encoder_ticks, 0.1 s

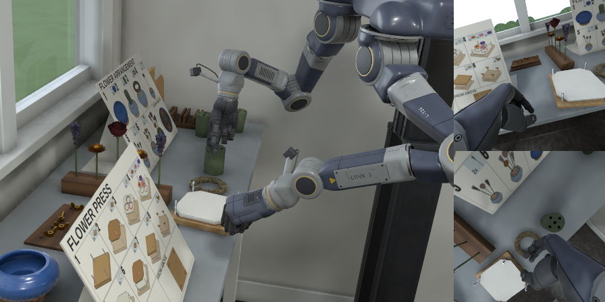R joints 64 35 -85 113 45 -97 135, 401 -110 133, 16 78 -60, 0 -61 -79, 22, tips 15 28 124, 24 65 125, 6 65 125, -10 40 64, -22 39 58. L joints 105 65 -132 113 55 -20 25, 360 234 72, 4 -40 -91, -100 6 -7, 0, tips 14 -38 125, 16 -55 126, 6 -43 74, -10 -40 66, -22 -39 60. Torso joints 647. Base. Camera 534 1426 730, -10 -92 -37, -99 8 9
2772,2442,1085,3338,2562,945,3581,22,15,28,124,24,65,125,6,65,125,-10,40,64,-22,39,58,3242,2793,550,3330,2669,1818,2328,0,14,-38,125,16,-55,126,6,-43,74,-10,-40,66,-22,-39,60,647,0,0,2048

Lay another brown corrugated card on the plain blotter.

2770,2533,1149,3335,2642,918,3464,22,15,28,124,24,66,125,6,65,125,-10,40,66,-21,39,60,3243,2793,549,3330,2669,1819,2328,0,15,-38,125,15,-55,126,6,-43,74,-10,-40,66,-21,-39,60,648,0,0,2048
